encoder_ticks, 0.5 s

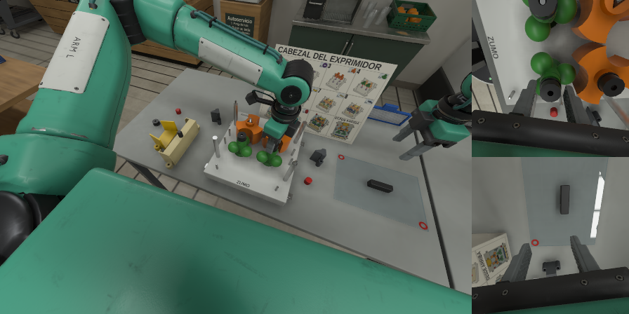R joints 113 62 -112 109 -80 85 -50, 541 -347 1000, -1 0 -100, -100 -9 1, 59. L joints 108 19 -106 114 102 -75 162, 455 7 971, 0 1 -100, 95 -32 -1, 41. Torso joints 605. Base. Camera 122 20 1383, 51 17 -84, 32 -95 0
3330,2750,777,3290,1133,3018,1481,59,3276,2268,839,3348,3206,1200,3896,41,605,0,0,2048

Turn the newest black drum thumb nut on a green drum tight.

3331,2750,778,3290,1133,3019,1481,59,3266,2271,850,3349,3197,1191,3675,1,605,0,0,2048
